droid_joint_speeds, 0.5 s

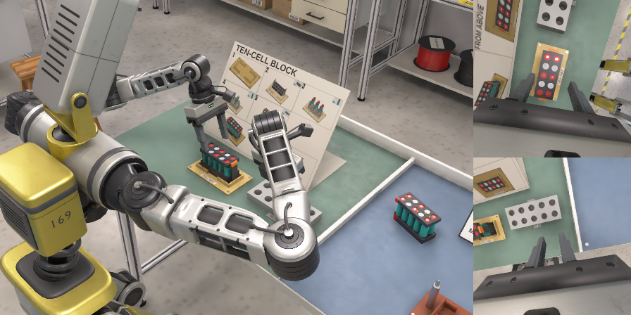R joints 110 79 -94 131 -92 89 53, 374 -301 173, 30 -1 -95, -4 -100 0, 27. L joints 68 16 -57 95 -104 100 -22, 441 -8 122, -1 -31 -95, -100 2 0, 66. Torso joints 344. Base. Camera -387 -854 996, 58 53 -62, 68 -74 0

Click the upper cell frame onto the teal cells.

[0.00, 0.00, 0.00, 0.00, 0.00, 0.00, 0.00, 0.76, 0.36, 0.20, -0.12, 0.24, 0.43, -0.03, 0.25, 0.40, -0.001, 0.000, 0.000, 0.000]
